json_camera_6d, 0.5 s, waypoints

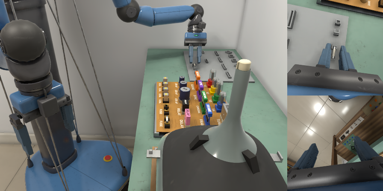R -215 92 562, 2 86 51, 66 -39 64, 94. L 231 -158 1103, -3 100 -9, -100 -2 6, 24. Base. Camera 1221, -2 -86 -51
{"right": {"position": [-0.215, 0.092, 0.562], "rotation": [-0.749, -0.324, 0.577, 0.662, -0.391, 0.639], "gripper": 0.094}, "left": {"position": [0.231, -0.158, 1.103], "rotation": [-0.061, -0.093, -0.994, -0.998, -0.021, 0.064], "gripper": 0.024}, "base": [0.000, 0.000, 0.000]}

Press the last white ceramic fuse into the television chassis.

{"right": {"position": [-0.215, 0.092, 0.562], "rotation": [-0.749, -0.324, 0.577, 0.662, -0.391, 0.639], "gripper": 0.094}, "left": {"position": [0.232, -0.148, 1.108], "rotation": [-0.062, -0.091, -0.994, -0.998, -0.024, 0.064], "gripper": 0.000}, "base": [0.000, 0.000, 0.000]}
